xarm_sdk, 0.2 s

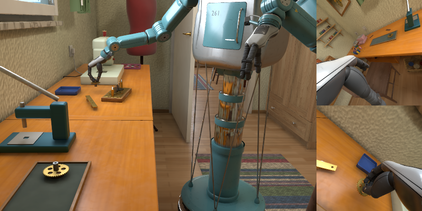R 376 -645 82, -1 0 -100, 65 -76 0, 4, tips 15 37 124, 23 58 125, 6 54 124. L 407 318 269, 0 0 -100, -98 -20 0, 96, tips 15 12 123, 21 -106 124, 4 -106 125. Base. Camera 1175 748 413, -65 -70 -29, -74 67 2
right.set_servo_cartesian([376.2, -645.1, 81.7, -179.7, 0.3, 40.9])
right.set_gripper_position(40)
right.move_thumb(15.0, 36.7, 124.0)
right.move_index(23.3, 57.9, 124.8)
right.move_middle(5.6, 54.5, 124.4)
left.set_servo_cartesian([406.8, 318.3, 269.4, -179.9, 0.0, -78.8])
left.set_gripper_position(850)
left.move_thumb(15.2, 12.0, 123.1)
left.move_index(21.2, -105.6, 124.2)
left.move_middle(4.1, -106.2, 125.3)
base.move(0.0, 0.0, 0.0)

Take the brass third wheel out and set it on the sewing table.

right.set_servo_cartesian([376.0, -643.8, 51.5, -180.2, 0.3, 41.0])
right.set_gripper_position(0)
right.move_thumb(16.3, 48.3, 120.2)
right.move_index(22.3, 51.2, 122.6)
right.move_middle(5.5, 50.4, 122.5)
left.set_servo_cartesian([406.6, 318.4, 269.6, -179.9, -0.1, -78.8])
base.move(0.0, 0.1, 0.0)
